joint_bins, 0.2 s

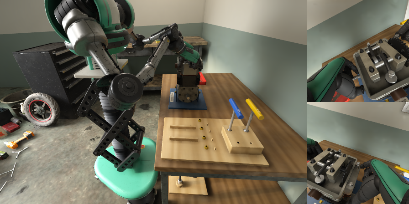R joints 35 31 -51 125 22 -79 73, 422 20 997, 2 42 -91, 100 -1 2, 72, tips 15 -12 123, 15 106 124, 6 43 74, -10 40 66, -22 39 59. L joints 13 50 -18 129 41 -76 46, 426 182 978, -4 -24 -97, -100 2 4, 21, tips 15 -22 124, 15 -73 125, 6 -43 74, -10 -40 66, -22 -39 60. Torso joints 334. Base. Camera 313 -736 1242, -11 85 -51, 99 9 -6

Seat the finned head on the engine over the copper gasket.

101 151 137 134 119 186 138 191 128 128 128 128 128 128 128 128 128 128 128 128 128 128 128 128 128 129 128 129 128 128 60 128 128 128 128 128 128 128 128 128 128 128 128 128 128 128 128 128 128 128
